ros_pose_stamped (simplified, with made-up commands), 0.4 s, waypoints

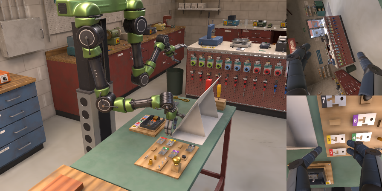R 453 -5 965, 1 1 -100, 1 -100 -1, 63, tips 0 -40 145, 12 40 147, -12 40 147. L 234 659 1267, 48 82 -32, -35 -15 -92, 120, tips 0 69 145, 12 -68 147, -12 -68 147. Base. Camera 1015 -1283 1760, -47 80 -38, 87 50 -3
right_pose: {position: {x: 0.4531, y: -0.0052, z: 0.9646}, orientation: {x: -1.000, y: -0.007, z: -0.005, w: 0.005}}
right_gripper: {position: 0.0628}
right_thumb: {thumb_x: 0.0000, thumb_y: -0.0403, thumb_z: 0.1453}
right_index: {index_x: 0.0115, index_y: 0.0396, index_z: 0.1466}
right_middle: {middle_x: -0.0115, middle_y: 0.0396, middle_z: 0.1467}
left_pose: {position: {x: 0.2337, y: 0.6587, z: 1.2668}, orientation: {x: -0.754, y: 0.300, z: -0.090, w: 0.577}}
left_gripper: {position: 0.1204}
left_thumb: {thumb_x: 0.0000, thumb_y: 0.0694, thumb_z: 0.1454}
left_index: {index_x: 0.0115, index_y: -0.0680, index_z: 0.1470}
left_middle: {middle_x: -0.0115, middle_y: -0.0681, middle_z: 0.1470}
base: {forward: 0.0000, left: 0.0000, turn_left: 0.000}

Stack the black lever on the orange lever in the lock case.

right_pose: {position: {x: 0.5721, y: -0.0139, z: 0.9383}, orientation: {x: -1.000, y: 0.002, z: 0.000, w: 0.001}}
right_gripper: {position: 0.0629}
right_thumb: {thumb_x: 0.0000, thumb_y: -0.0406, thumb_z: 0.1453}
right_index: {index_x: 0.0115, index_y: 0.0400, index_z: 0.1467}
right_middle: {middle_x: -0.0115, middle_y: 0.0399, middle_z: 0.1467}
left_pose: {position: {x: 0.2341, y: 0.6589, z: 1.2666}, orientation: {x: -0.754, y: 0.300, z: -0.089, w: 0.578}}
left_index: {index_x: 0.0115, index_y: -0.0678, index_z: 0.1471}
left_middle: {middle_x: -0.0115, middle_y: -0.0679, middle_z: 0.1470}
